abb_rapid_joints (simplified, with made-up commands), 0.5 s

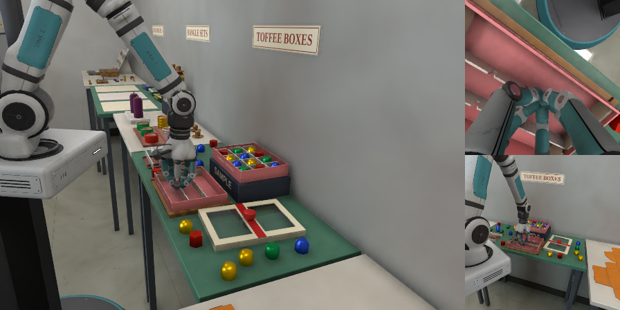R joints -23 16 131 0 37 -78, 402 144 29, -7 -3 -100, -18 98 -1, 8, tips 0 -13 145, 4 -2 145, 6 8 148, -8 10 144, -12 -3 144. Torso joints 605. Base. Camera 631 -782 473, -6 94 -34, 100 8 3
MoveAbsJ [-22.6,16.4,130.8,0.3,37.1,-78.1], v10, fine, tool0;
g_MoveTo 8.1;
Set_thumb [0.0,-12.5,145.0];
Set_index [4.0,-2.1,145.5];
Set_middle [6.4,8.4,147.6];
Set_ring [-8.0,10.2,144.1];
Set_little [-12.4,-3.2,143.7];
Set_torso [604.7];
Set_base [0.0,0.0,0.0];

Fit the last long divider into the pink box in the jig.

MoveAbsJ [-22.5,16.4,130.6,0.3,37.2,-78.3], v10, fine, tool0;
g_MoveTo 24.6;
Set_thumb [0.0,-19.5,147.0];
Set_index [19.0,-6.4,146.9];
Set_middle [11.4,16.4,146.6];
Set_ring [-12.4,16.8,147.1];
Set_little [-19.5,-6.1,146.9];
Set_base [0.1,0.1,0.0];
